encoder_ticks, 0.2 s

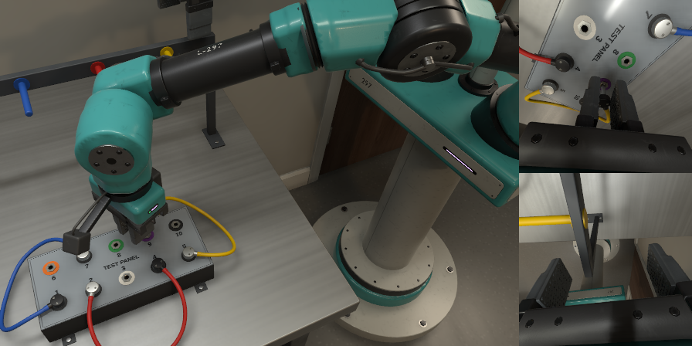R joints -14 26 102 -23 59 27, 595 -217 262, 0 0 -100, 0 -100 0, 94. L joints -20 70 50 -20 68 48, 801 2 87, 1 0 -100, 33 -94 1, 17. Camera 898 411 679, -40 -51 -76, -83 55 6
1889,2344,3207,1789,2722,2354,94,1817,2844,2620,1818,2818,2599,17

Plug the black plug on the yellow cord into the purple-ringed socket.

1889,2344,3207,1789,2722,2354,94,1820,2850,2625,1817,2808,2600,0
